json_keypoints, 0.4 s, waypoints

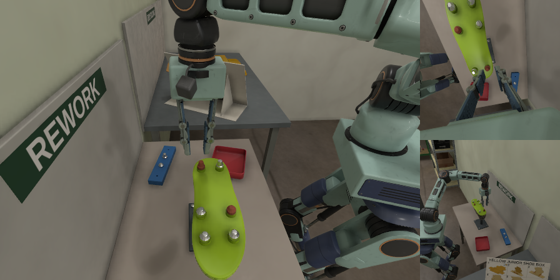R 473 241 285, 1 -1 -100, 92 39 1, 30. Base. Camera 345 608 576, 21 -78 -58, -96 -28 2
{"arm": {"points": [471.6, 242.2, 405.3, 450.5, 231.7, 285.1, 496.2, 251.2, 285.6]}, "base": [0.0, 0.0, 0.000]}

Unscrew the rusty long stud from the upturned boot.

{"arm": {"points": [472.3, 241.5, 402.0, 451.6, 252.4, 281.7, 495.5, 229.0, 282.3]}, "base": [-0.4, 0.0, 0.000]}
